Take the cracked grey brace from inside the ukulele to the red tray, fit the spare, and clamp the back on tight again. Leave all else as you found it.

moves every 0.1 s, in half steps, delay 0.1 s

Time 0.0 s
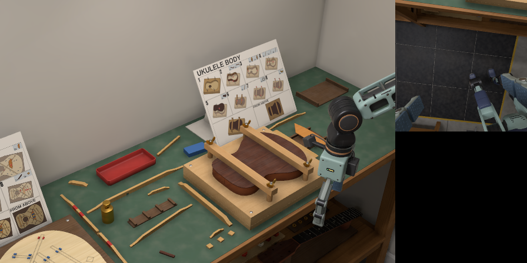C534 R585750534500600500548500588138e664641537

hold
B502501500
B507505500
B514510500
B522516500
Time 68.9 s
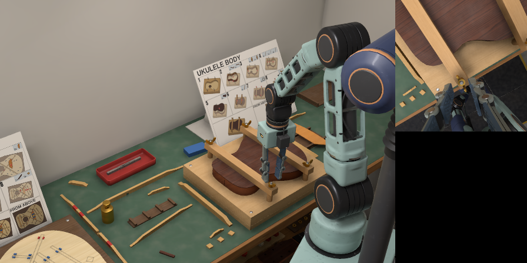C534 R559776600500600500592500538032e580641544

R502514499
R502528499
R501534502
R500528500500500500468
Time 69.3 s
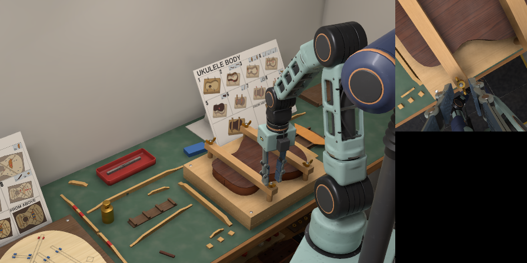C534 R559780600500600500593500538032e579642547

R500514500
R500504500
hold
hold
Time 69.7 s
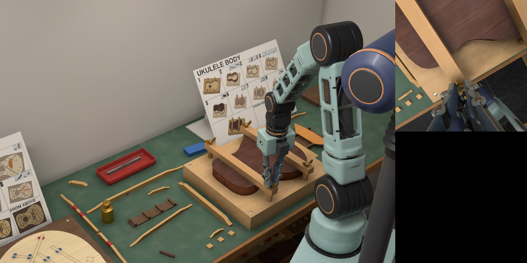C534 R559782600500600500593500538015e578643550

hold
R500500500500506500500
R500500500500540500500
R500500500500578500500
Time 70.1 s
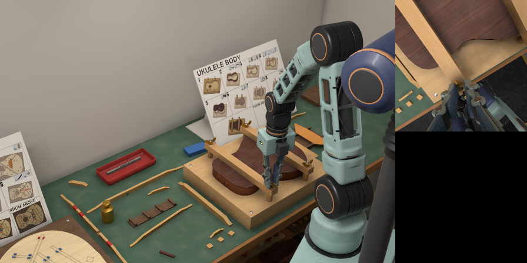C534 R559782600500600500595500533014e578643550

R500500500500596500500
R500500500500598500500
R500500500500598500500
R500500500500598500500
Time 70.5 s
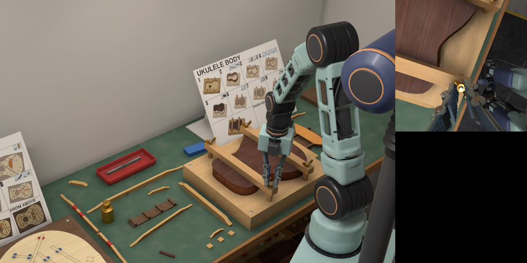C534 R559782600500600500593500464014e575643549

R500500500500600500500
R500500500500598500500e495502497
R500500500499598498500
R500500500499594498500
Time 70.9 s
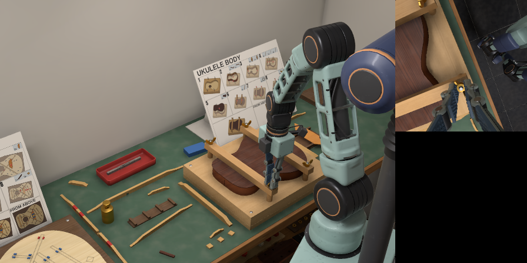C534 R559783600500600500544500410014e573643548

R500500500500566500500
R500498500500536500522
R500498500500516500500
hold
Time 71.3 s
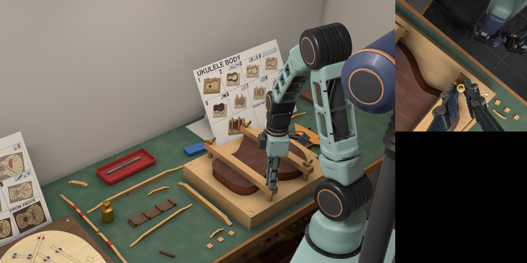C534 R559782600500600499505499400016e571643548

hold
hold
hold
R500496500
R500472500
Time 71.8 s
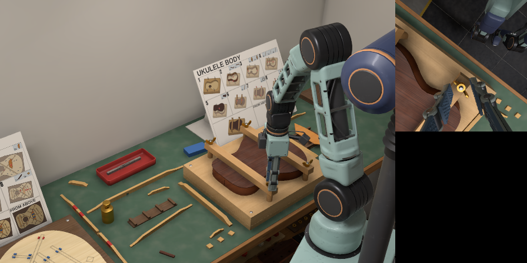C534 R559782600500600499503499400036e571643547

R500446500500498500524
R502440499500488500500
R507446502500474500540
R513454509500446500540
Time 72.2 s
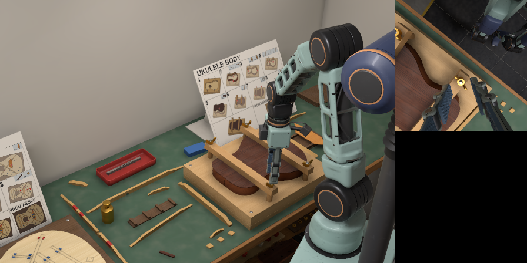C534 R559773600499600500507500400043e577641541

R518460512500420500540
R523464515500404500540
R523468515500400500540
R524472514500400500540
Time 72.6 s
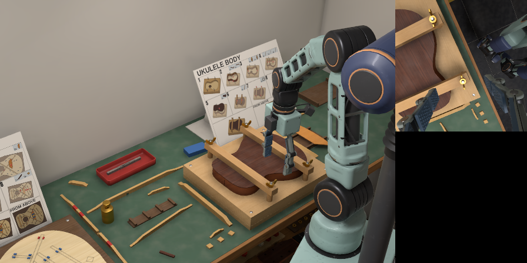C534 R562764603499600500557501418097e582639536

R523472515500402500527
R523472515499400498500
R522474513499406498500
R517478510500424500500
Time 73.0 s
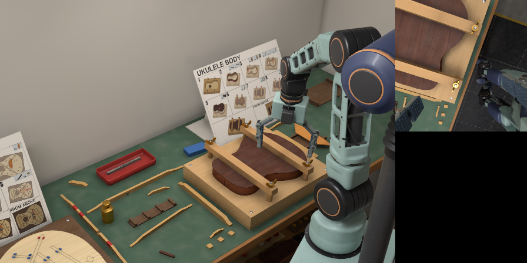C534 R567757606499600500598501479138e585639534

R512484507500446500500
R507494504500474500500
hold
R500500500
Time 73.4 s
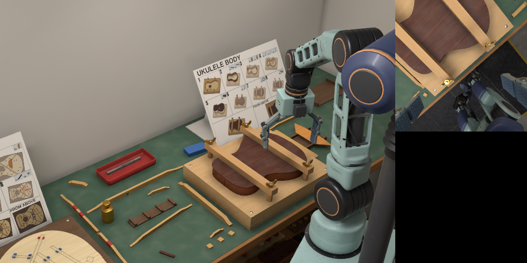C534 R570754607499600500598501521138e586639534

hold
hold
hold
hold
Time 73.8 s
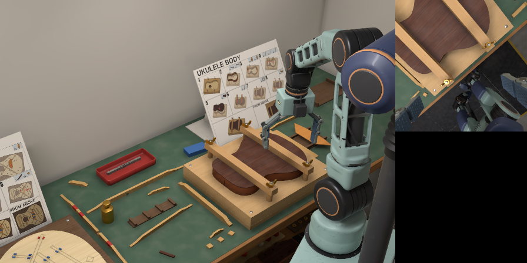C534 R570754607499600500598501521138e586639534

hold
hold
hold
hold
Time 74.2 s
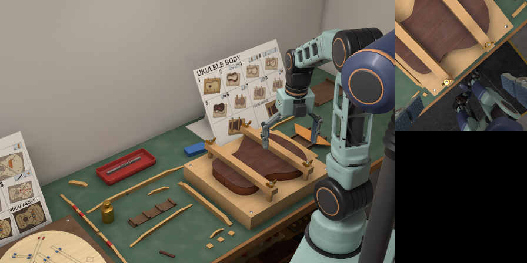C534 R570754607499600500598501521138e586639534

done
